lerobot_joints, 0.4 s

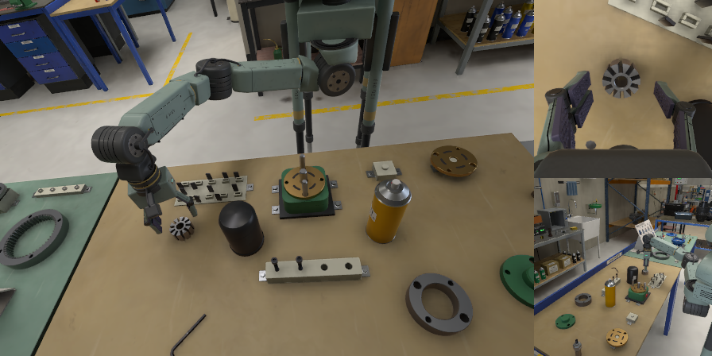R joints 68 102 -83 67 -81 102 -31, 742 -343 64, 0 0 -100, -53 85 0, 80. Torso joints 554. Base. Camera 1030 45 600, -61 -26 -75, -22 96 -15
{"j1.pos": 67.9, "j2.pos": 102.2, "j3.pos": -82.6, "j4.pos": 67.0, "j5.pos": -81.5, "j6.pos": 101.5, "j7.pos": -31.1, "grip.pos": 67, "t1.pos": 554.2, "forward.pos": 0.0, "left.pos": 0.0, "turn_left.pos": 0.0}

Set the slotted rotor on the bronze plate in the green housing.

{"j1.pos": 67.9, "j2.pos": 100.5, "j3.pos": -83.6, "j4.pos": 67.7, "j5.pos": -82.6, "j6.pos": 99.9, "j7.pos": -32.9, "grip.pos": 67, "t1.pos": 554.2, "forward.pos": 0.0, "left.pos": -0.2, "turn_left.pos": 0.0}
